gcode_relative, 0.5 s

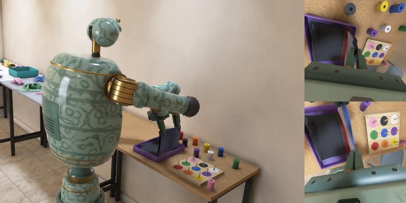R 427 -90 140, 25 -25 -94, 14 -95 29, 2. L 550 -70 141, 5 -29 -96, 14 -94 29, 8. Base. Camera -638 -1243 754, 62 73 -28, 78 -63 8

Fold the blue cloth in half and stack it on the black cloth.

T1 G91 G1 X-0.2 Y0.7 Z-13.8 A-0.8 B-0.6 C0.0 S3.1
T2 G91 G1 X0.3 Y1.3 Z-12.7 A-0.7 B-0.1 C-0.1 S5.0
